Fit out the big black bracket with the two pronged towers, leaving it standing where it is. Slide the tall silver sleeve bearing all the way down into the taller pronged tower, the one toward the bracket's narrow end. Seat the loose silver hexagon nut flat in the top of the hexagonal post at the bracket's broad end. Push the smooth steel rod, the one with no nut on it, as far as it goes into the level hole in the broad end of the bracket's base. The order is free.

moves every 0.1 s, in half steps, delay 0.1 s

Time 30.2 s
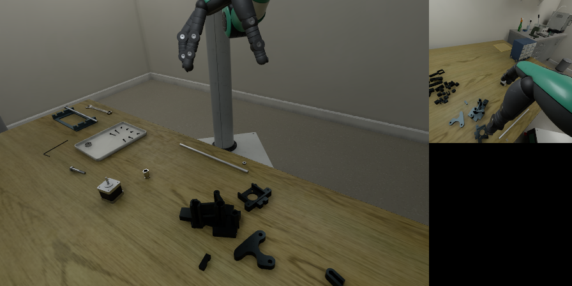C533 R502536378500592461400500501119t521486652i530630654m506630655

hold
Ri499500500m500498500
Ri497500500m500476498
Ri494500500m501446482
Ri493500499m502434454
Rm502453449
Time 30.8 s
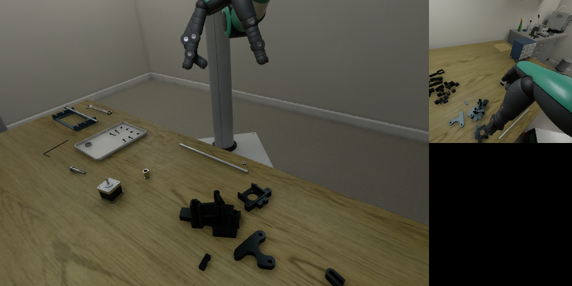C533 R502536378500592461400500501101t521486652i525629653m506588644

Rm502480464
hold
Rm500498492
Ri499499500m500499494
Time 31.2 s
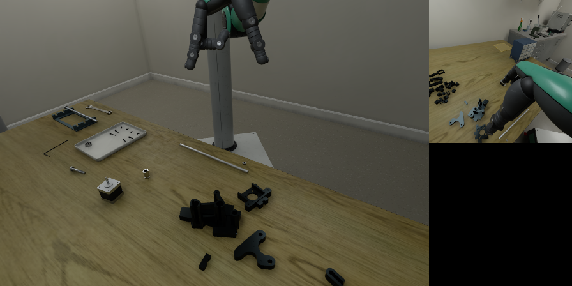C533 R502536378500592461400500501083t521486652i522625654m508555598

R492508504497502500500t500506501i499494500
R482518512494502501500t500511501i500489500
R469532520490504500500t500513501i500492499
R457546526487508501500t500513500
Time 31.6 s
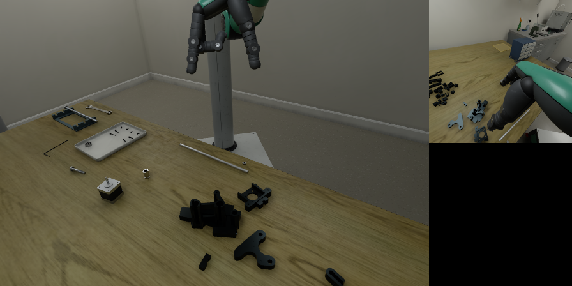C533 R499539380499591458400500502069t522495653i521614656m508554593

R445558533484510501500t500512500i500494499
R439566538482510502500t500512500i500489500
R435570540479510502500t500512500i500488500
R434572542479510502500t500511500i500488500
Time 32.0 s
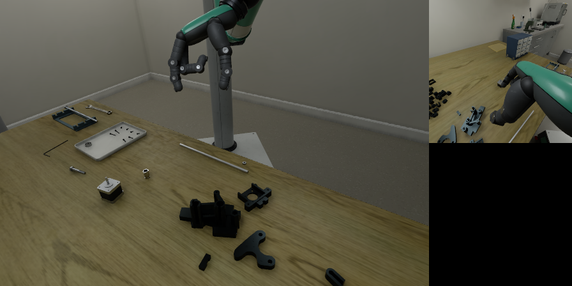C533 R487552387495585448400500509048t522510653i521604655m508554593

R434572542479512502500t500510500i501488500
R434572542480512501500t500509500i501488500
R434572542479512502500t500509500i500494500
R432572541479512502500t500509500i500495500
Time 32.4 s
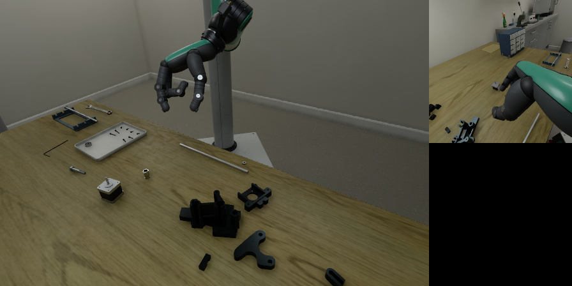C533 R472567395490576436402501517029t522522653i522590655m508554593

R434572542479512502500t500503499i500494499m500500499
R434572542479512502500t501519495i503476494m500500497
R435574540481512503500t500502500i500499500m500501500
R438574537482510502500t501511498i501492498m500500499
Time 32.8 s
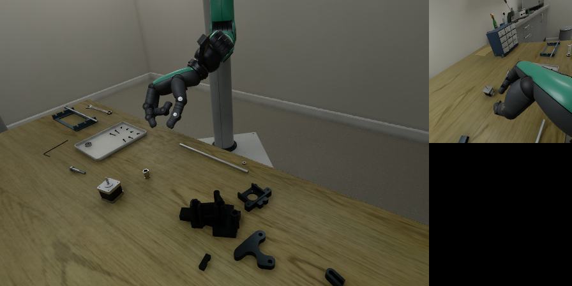C533 R457583404483565426403503525007t522536651i524574652m508554591

R453570528484508501500t499493503i498512503m500500502
R474566516492506501500
R489556505t499493502
R497540500
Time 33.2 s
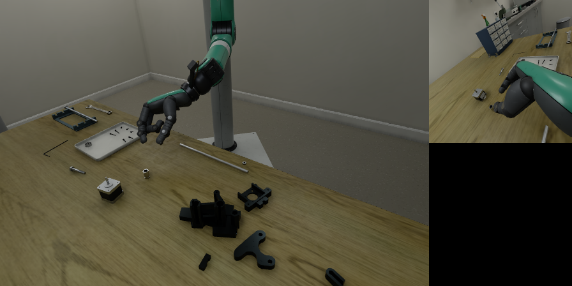C533 R449598409479558421405505530017t521532653i523584655m509554593

R500524500
R500510500500500500500
hold
hold
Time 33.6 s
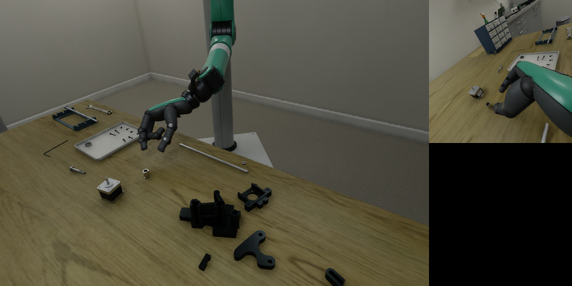C533 R448602409478558421405505530019t521530654i522585655m509554593

R498500499
R496508488
R494516474
R490522461
R489528453
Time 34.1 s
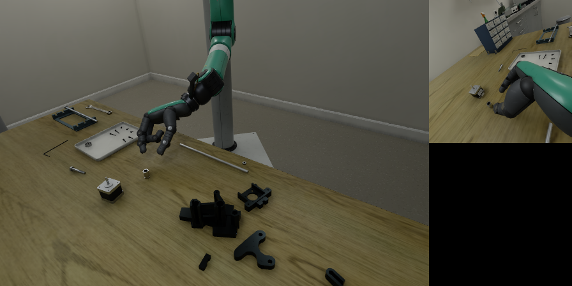C533 R448604406478558421405505530019t521530654i522586655m509554593

R489530456
R490526461
R492520470
R495514479
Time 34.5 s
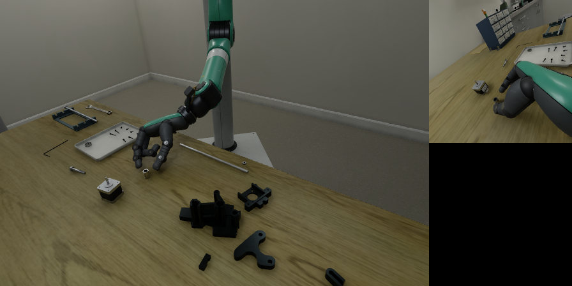C533 R445610397478557421405505530019t521530654i522586655m509554593

R497508490
hold
R500498500
hold
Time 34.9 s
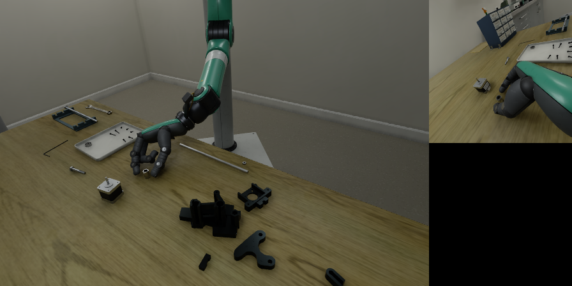C533 R444613394478558421405505530019t521530654i522586655m509554593

Rt500505500i500497500
Rt501507500i501495500
Ri501495500
Rt500506500i501495500
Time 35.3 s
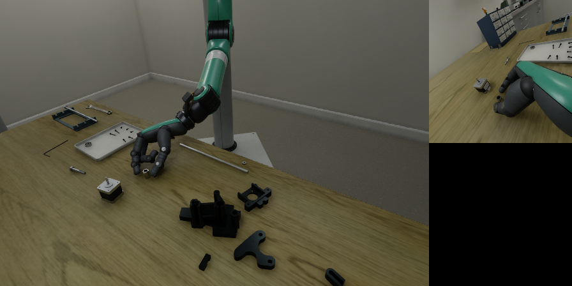C533 R444612394478558421405505530014t521534654i523583655m509554593

Rt499505500i500495500
Rt499505500i500495500
Rt500506500i500495500
Rt501506500i501495500
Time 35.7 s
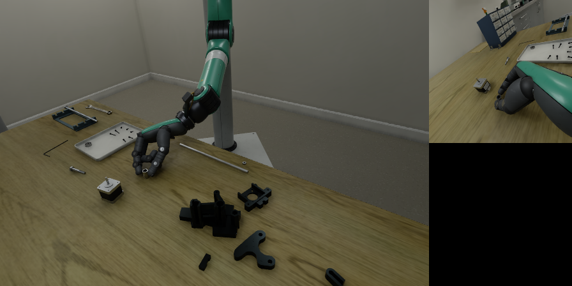C533 R444612394478558421405505530004t521541654i523577655m509554593

Rt500503500
Rt501504498i501495498m500500499
Rt501509497i501491497m500500496
Rt501513495i501488496
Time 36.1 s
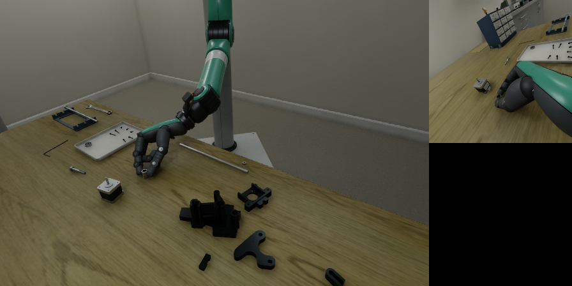C533 R444612394478558421405505530001t521543654i524574655m508554593

Rt501512496i502489497m500500496
Rt501512496m500500496
Rm500500496
Ri501488496m500500496
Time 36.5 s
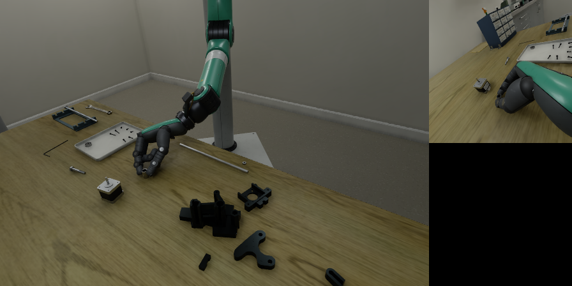C533 R444612394478558421405505530000t521545653i524574655m509554588

hold
R500496500m500500496
R500482500
R500466500m500500496
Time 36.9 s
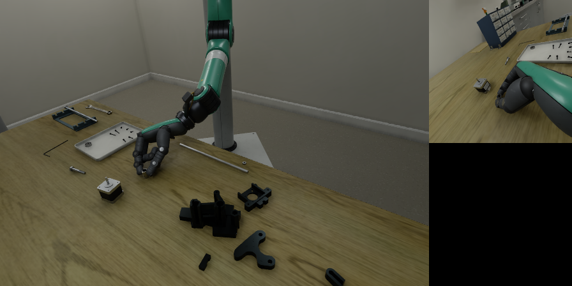C533 R444612394478558421405505530000t521544653i524574655m509554583

R501446498
R504430498m500501498
R519422487
R539426471
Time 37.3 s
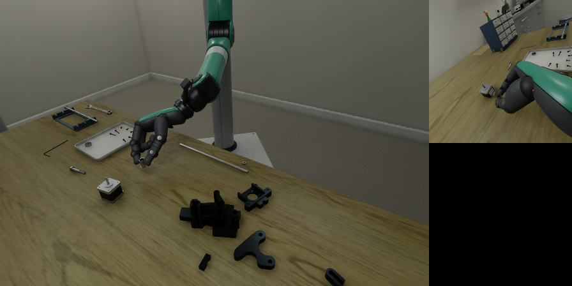C533 R445601394478558421405505530000t521544653i524574655m509555579

R561452455
R576482443
R582496438
R584500439
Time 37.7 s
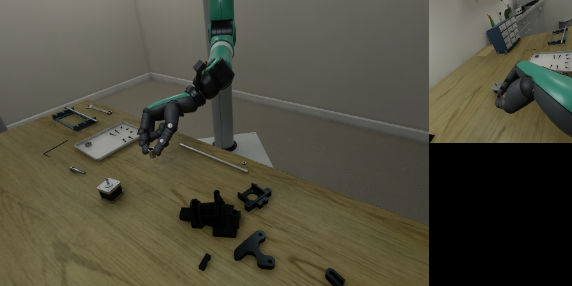C533 R457590385478558421405505530000t521544653i524574655m509555579

R583502441
R579502443
R569502451
R558502460
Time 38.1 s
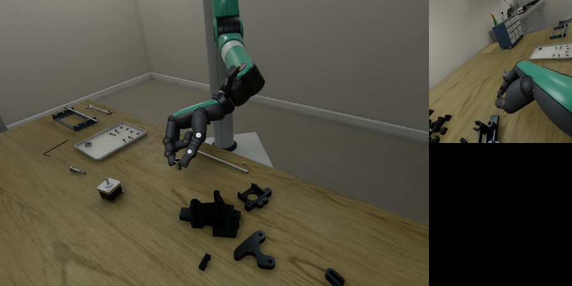C533 R475591372478557421405504530000t521544653i524574655m509555579

R542502471
R528500481
R513500492
R504500498
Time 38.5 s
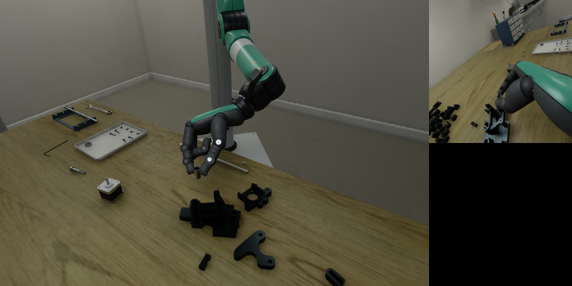C533 R485591365478558421405505530000t521544653i524574655m509555579

hold
hold
R496498492499500494500
R494498484498500489500
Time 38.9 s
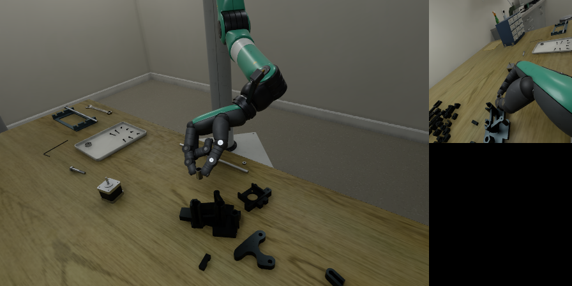C533 R485591364479558421405505530000t521544653i524574655m509555579

R492498477497500483500
R491498474498500479500
R492498473496500478500
R492496473496500478500
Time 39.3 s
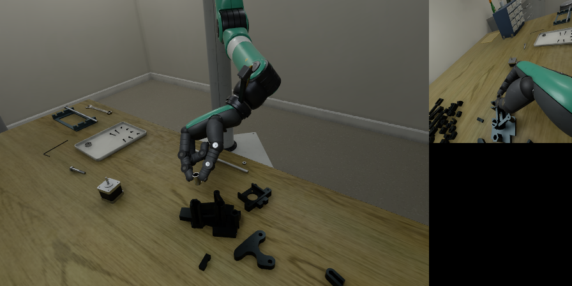C533 R484591359486558420406519530000t521544653i524574655m509555579

R491498471498500479500
R491498471498500479500
R491500474498500479500
R493502478497498481500
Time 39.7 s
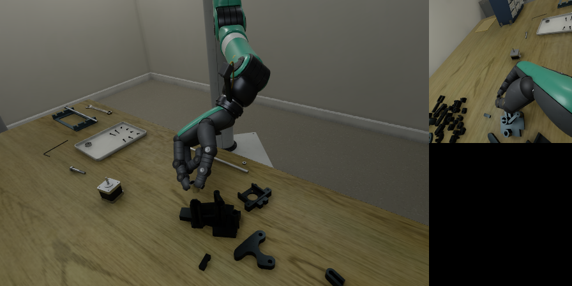C533 R482591352495558418411535529000t521544653i524574655m509555579

R495512487499498487500
R499518494t503511497
R500518500
R499512502
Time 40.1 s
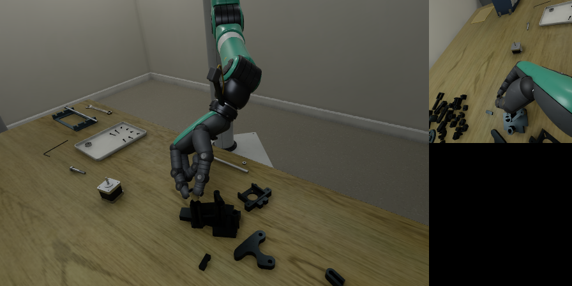C533 R482593350501557418414542528000t522544653i524574655m509555579

R500506500
R500504500
R500504500
R497502500
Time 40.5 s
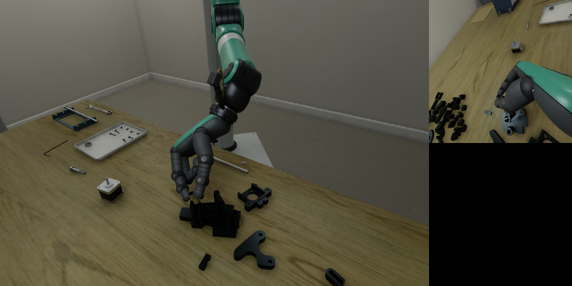C533 R482595350501557418414542528000t522544653i524573655m509555579

hold
R496500502
R497500500501502506500
R500500500501502513500
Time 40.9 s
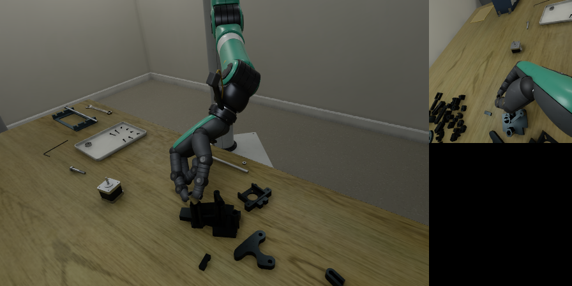C533 R481595350500557418413541529000t522544653i524573655m509555579

R506500499502500521500
R508500499505500528500
R510500497504500532500t501512496
R508500499504500532500
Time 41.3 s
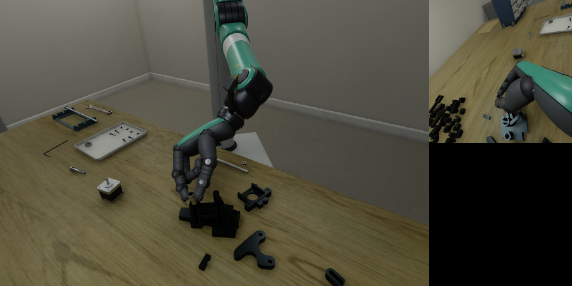C533 R482595350490558420408524530000t522544653i524573655m509555579

R507500500503500527500
R507500500502500521500
R503502500502500514500
hold
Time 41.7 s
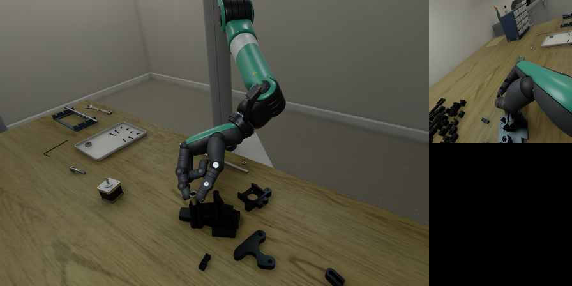C533 R483596350479557421405506530000t522544653i524573655m509555579

R500502500
R500504500499500502500
hold
R499504502
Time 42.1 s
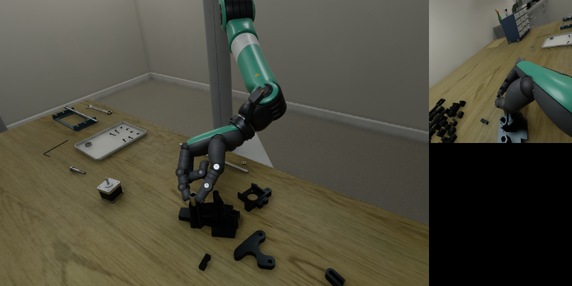C533 R483596350478557421405504530000t522544653i524573655m509555579

R499506502501500498500
R500508500
hold
Rt501511497i502488496
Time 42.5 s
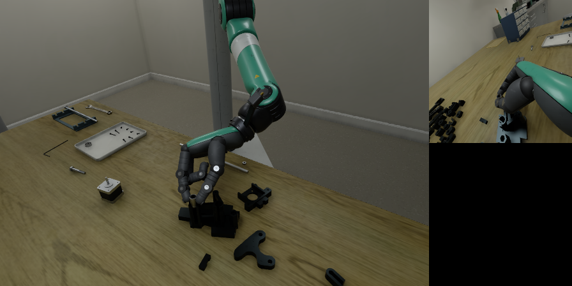C533 R483598350478558421405504530000t522544653i524573655m509555579

hold
hold
Rt500506498i501494498
Rt500501500i500501500
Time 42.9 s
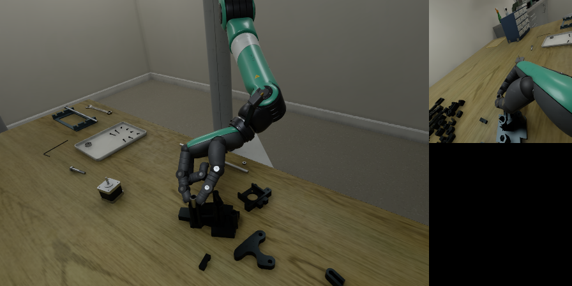C533 R483598350478558421405504530000t522544653i524573655m509555579

Rt500499500i500501500
Ri500502500
Rt501498500i500502500
Rt501497500i500503500
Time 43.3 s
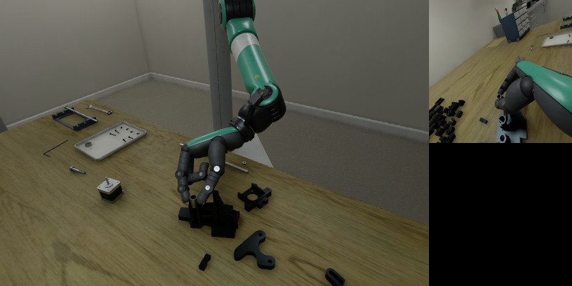C533 R483598350478558421405504530003t521542653i524576655m509555579

Rt500491500i499508500m500500502
Rt500491500m500499509
Rm500500507
Rt500497500m500501506
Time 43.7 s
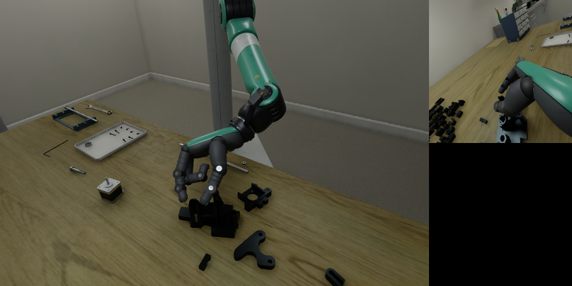C533 R483598350478558421405504530014t522534653i523583655m509554584

Rm500501504
Rm500500503
Rm500500503
Rm500500502
R500492500m500500502
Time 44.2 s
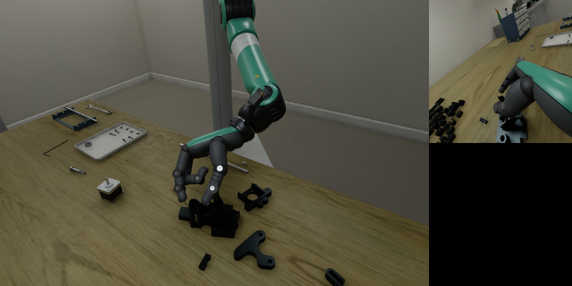C533 R483598350478558421405504530017t522532653i523584655m509555590

R499478502
R502470514m500499502
R505470535498500499500
R508478552
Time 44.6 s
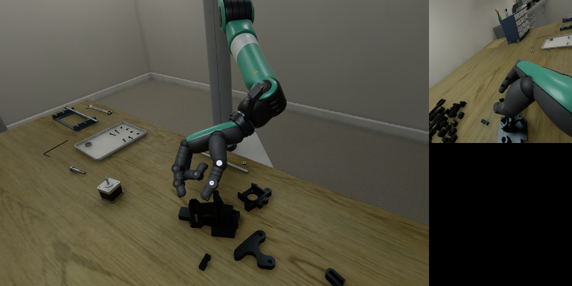C533 R483594351478558421405504530017t522532653i523584655m509555592

R508486555
R508492547
R508494535
R503496519
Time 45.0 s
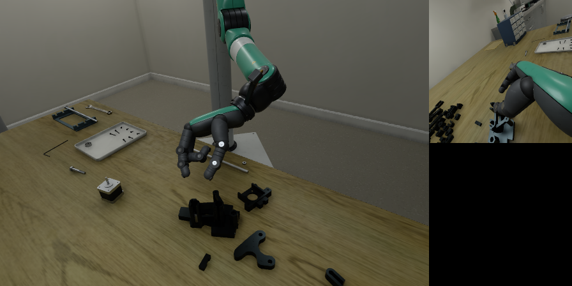C533 R485590362479558421405505530016t522532653i523584655m509554593

R500498507
hold
hold
Ri500501500
Rt500495501i499507501
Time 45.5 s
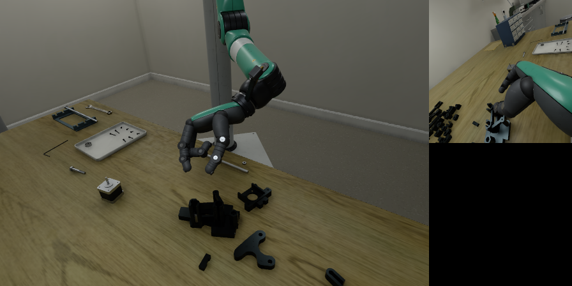C533 R485589365478557421405505530016t522532653i523584655m509554593

Rt499481502i498521502
Rt500466501i499532501
Rt500462498i500533498
Rt500472496i500524495
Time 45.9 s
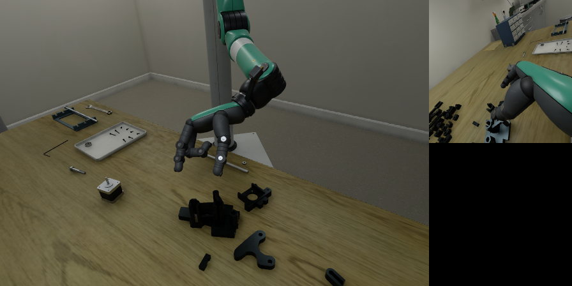C533 R485589365478557421405505530056t521507656i521612657m509554593

Rt500486497
Ri500505498
Ri500502500
hold
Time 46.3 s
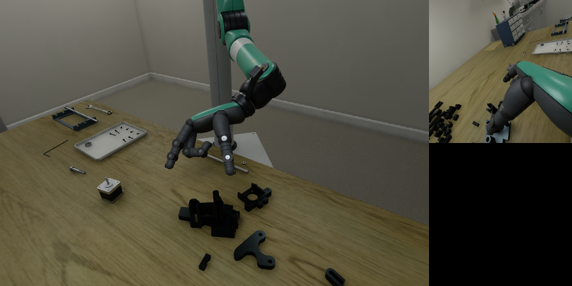C533 R485589365478557421405505530084t521486652i521629652m509554593

hold
hold
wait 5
R502500504502496504500t500510501i500489502
R505500506504488505500t500515501i500483502
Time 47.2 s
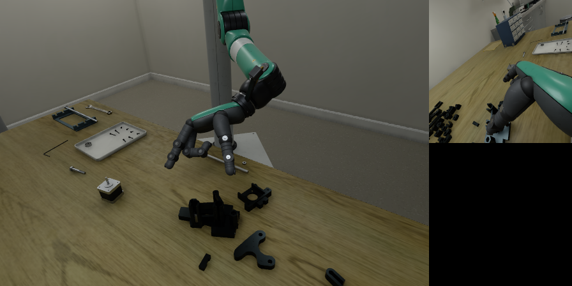C533 R485589365478557421405505530085t521486652i521630653m509554593

R506500509504482508500t500515501i500484501
R506500512505478511500t500512500i500488500
R507502515505472513500t500512500i500489496
R509500516507468515500t501512494i501488490
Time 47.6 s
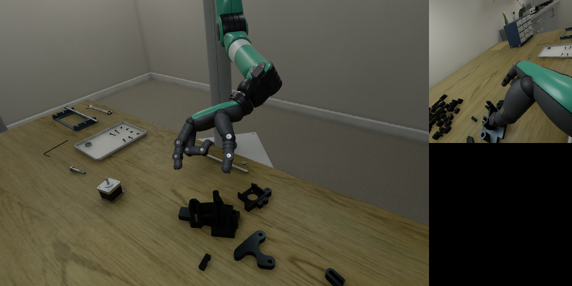C533 R486590367485559421402498518058t521503653i522610655m509554593

R510498517507468515500t502513487i503488483
R511498515506468516500t502510485i503489485
R510500514506468516500t501507486i502490491
R510500514507468515500t500509492i501490497
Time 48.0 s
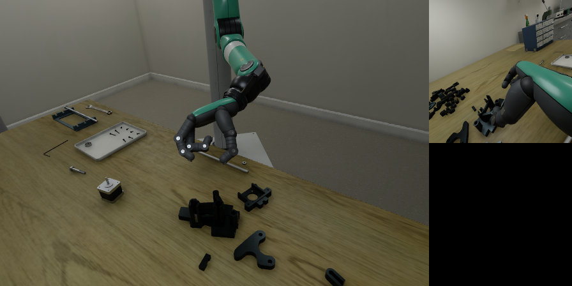C533 R489590370497563422401486493033t523520642i524593638m509554593

R510500517507468515500t500513496i501490500
R510500517507466515500t501510498i501495500
R509500516507466515500t501506499i501495500
R510498514507468515500t500504500
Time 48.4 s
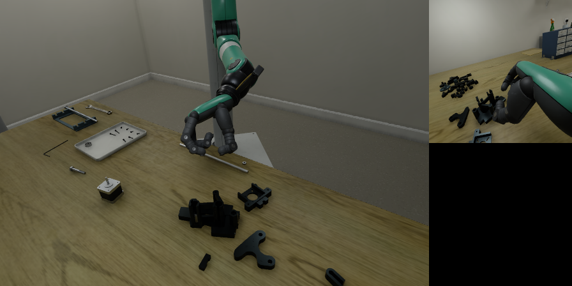C533 R492590374508568427408476468015t524532634i526581636m509554593

R511500515507468515500t500496500i500498499
R512500514507468515500t500499499i500496499m500500498
R510500514507468515500t500502500i499500500m499500500
R510500514507468515500i500501500
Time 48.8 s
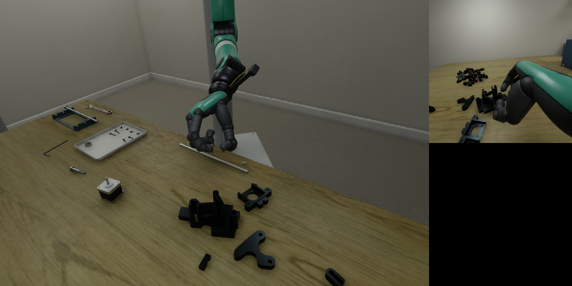C533 R495590377517573434422469446013t524533633i526578635m509554593

R511500515507466515500t500504500m500500501
R511498512509466516500t500501499i500498499m501500500
R511498512509468516500t500501500i500500501
R512500514507466515500t500501500i500499500
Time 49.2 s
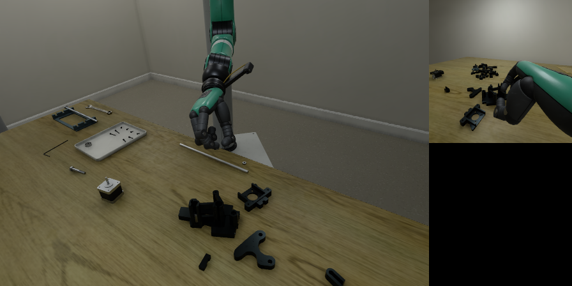C533 R497590380524579443442465427008t524537633i526578635m509554593

R512500514507466515500i500501501
R515498513507466515500
R515498513509466516500i500501500
R512500514509468516500
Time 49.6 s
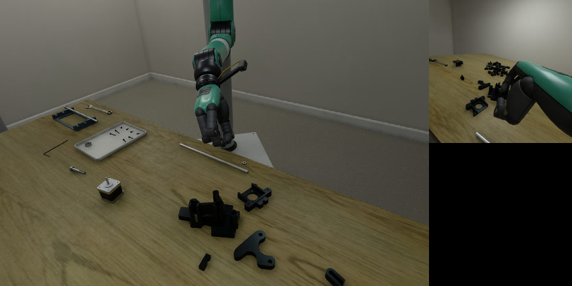C533 R500591384527585454466464413008t524538633i526578635m509554593

R511500512509468516500
R512500514509466516500
R512500514507466515500
R514500512508468513500
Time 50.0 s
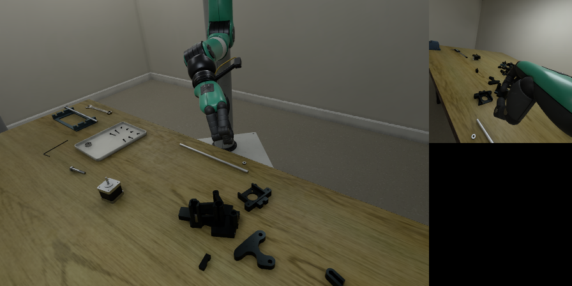C533 R503591387526590466493467406008t524538633i526579635m509554593

R515500513510468514500
R515500513509468516500
R512500514509468516500
R512500514510468514500
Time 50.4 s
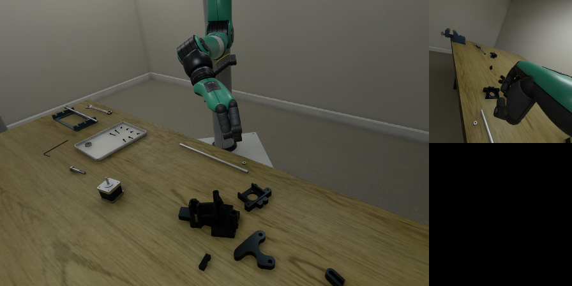C533 R506591391522595477520473406008t524538633i526579635m509554593

R515500513510466514500
R515500513509466516500
R515500513509468516500
R515500513510468514500
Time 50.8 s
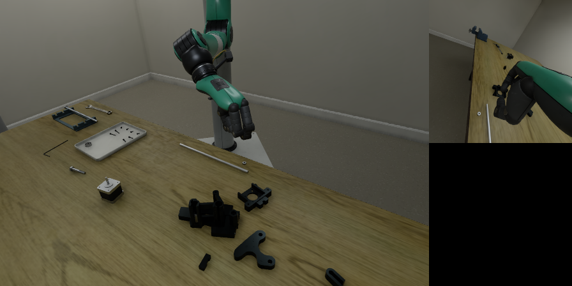C533 R509591394515598488545482413008t524538633i526579635m509554593

R515500513508468513500
R515506513507470515500
R514528512506474512500
R509552509506480509500
